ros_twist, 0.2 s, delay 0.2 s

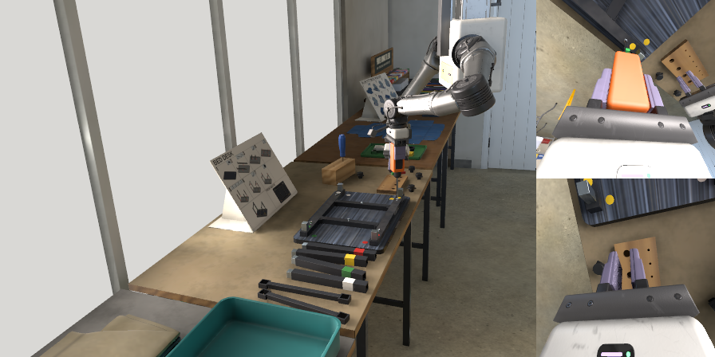R 316 137 96, 22 58 -79, 94 -34 1, 16. L 327 331 217, 0 0 -100, 19 -98 0, 42. Base. Camera 565 2135 754, 13 -94 -32, -99 -11 -8

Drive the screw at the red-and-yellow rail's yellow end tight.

right_twist: {linear: {x: 0.000, y: 0.000, z: 0.000}, angular: {x: 0.00, y: 0.00, z: 0.00}}
right_gripper: {position: 0.016}
left_twist: {linear: {x: 0.001, y: 0.001, z: -0.014}, angular: {x: 0.00, y: 0.00, z: 0.00}}
left_gripper: {position: 0.032}
cmd_vel: {linear: {x: 0.000, y: 0.000}, angular: {z: 0.00}}
